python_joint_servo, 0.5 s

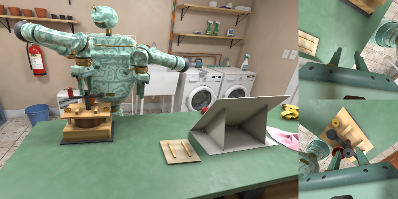R joints 119 24 -105 97 -102 99 -22, 475 -83 233, 0 -1 -100, 87 -48 1, 46. L joints 89 43 -73 117 135 -129 -138, 430 177 195, 0 0 -100, -97 -24 0, 40. Torso joints 312. Base. Camera 1195 81 493, -90 18 -39, 17 98 6
right.servo_j([2.083, 0.414, -1.825, 1.701, -1.783, 1.736, -0.376])
right.gripper.move(0.046)
left.servo_j([1.556, 0.756, -1.275, 2.036, 2.354, -2.246, -2.404])
left.gripper.move(0.040)
torso.move(0.312)
base.move(0.000, 0.000, 0.000)

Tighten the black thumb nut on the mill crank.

right.servo_j([2.119, 0.406, -1.874, 1.703, -1.730, 1.685, -1.481])
